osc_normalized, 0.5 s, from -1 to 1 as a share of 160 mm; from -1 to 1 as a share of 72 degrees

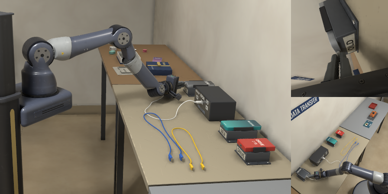R 767 -324 53, 99 -14 -8, -7 8 -99, 6. Base. Camera -1222 -1277 696, 82 48 -31, 52 -85 5

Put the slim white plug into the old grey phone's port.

[0.001, -0.003, 0.002, 0.000, 0.000, 0.000, 0.63, -0.002, 0.001, 0.000]
